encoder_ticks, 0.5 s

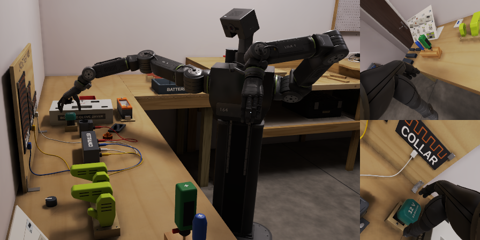R joints 70 124 -95 64 114 -39 -6, 101 -825 108, 0 0 -100, 52 -86 0, 76, tips 13 -4 104, 19 84 106, 5 85 105, -9 34 55, -18 33 50. L joints 136 24 -117 97 96 -66 71, 542 52 303, 0 0 -100, -100 0 0, 81, tips 13 10 103, 18 -89 104, 3 -90 105, -11 -90 102, -24 -88 86. Torso joints 641. Base. Camera 1647 107 628, -93 -22 -31, -25 97 3
2848,3454,966,2774,3343,1605,1978,76,13,-4,104,19,84,106,5,85,105,-9,34,55,-18,33,50,3595,2315,721,3154,3139,1293,2851,81,13,10,103,18,-89,104,3,-90,105,-11,-90,102,-24,-88,86,641,0,0,2048

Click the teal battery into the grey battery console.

2885,3433,900,2763,3343,1646,1972,62,13,8,105,20,79,106,5,77,105,-9,34,55,-18,33,50,3595,2316,720,3155,3139,1293,2851,81,13,10,103,18,-89,104,3,-90,105,-11,-90,102,-24,-88,86,641,0,0,2048
